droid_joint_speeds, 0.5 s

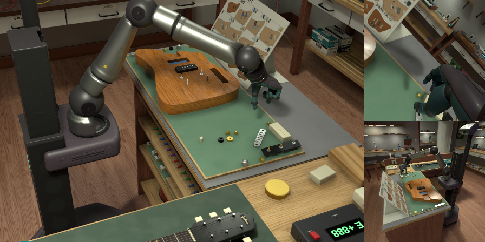R joints 8 33 -31 78 -127 -54 111, 617 -199 953, -1 0 -100, 97 23 -1, 30, tips 15 16 125, 15 78 126, 6 44 74, -10 41 66, -21 39 60. Torso joints 558. Base. Camera -184 -1321 1831, 33 74 -58, 92 -39 2

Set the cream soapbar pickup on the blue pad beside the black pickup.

[0.18, 0.28, -0.06, -0.31, 0.10, 0.00, 0.14, 0.68, 0.000, 0.000, 0.000, 0.000, 0.000, 0.000, 0.000, 0.000, 0.000, 0.000, 0.000, 0.000, 0.000, 0.000, 0.000, 0.000, 0.000, 0.000, 0.000]
